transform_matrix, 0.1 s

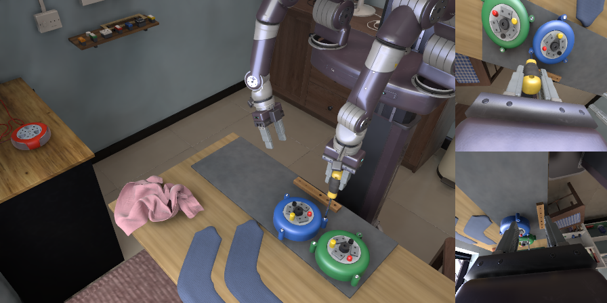R 361 -129 165, -1 45 -89, -100 0 1, 52. L 413 142 217, 1 0 -100, 15 -99 0, 32. Base. Camera 1125 474 976, -50 -55 -67, -74 67 0
right matrix: -0.008 -1.000 -0.008 0.361 -0.894 0.004 0.449 -0.129 -0.449 0.011 -0.894 0.165; gripper: 0.052
left matrix: 0.988 0.155 0.009 0.413 0.155 -0.988 -0.002 0.142 0.008 0.003 -1.000 0.217; gripper: 0.032
base: 0.000 0.000 0.000

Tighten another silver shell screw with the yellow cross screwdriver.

right matrix: -0.008 -1.000 -0.008 0.361 -0.893 0.004 0.449 -0.129 -0.449 0.011 -0.893 0.165
left matrix: 0.891 0.453 0.013 0.413 0.453 -0.891 -0.007 0.142 0.008 0.012 -1.000 0.220; gripper: 0.015
